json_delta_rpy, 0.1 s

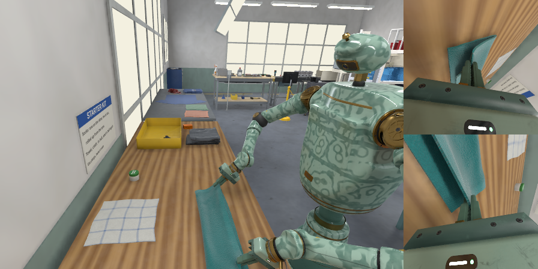R 496 -226 850, 69 1 -72, 72 -1 69, 3. L 469 220 845, 65 -32 -69, 73 -1 69, 4. Base. Camera 665 749 1518, -8 -93 -36, -100 8 2

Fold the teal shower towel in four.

{"right": {"position": {"x": -2.8, "y": -0.5, "z": -4.6}, "rotation": {"roll": -0.1, "pitch": -0.2, "yaw": 0.0}, "grip": 0.00}, "left": {"position": {"x": -3.2, "y": -0.4, "z": -4.2}, "rotation": {"roll": 0.1, "pitch": -0.4, "yaw": 0.2}, "grip": 0.02}}
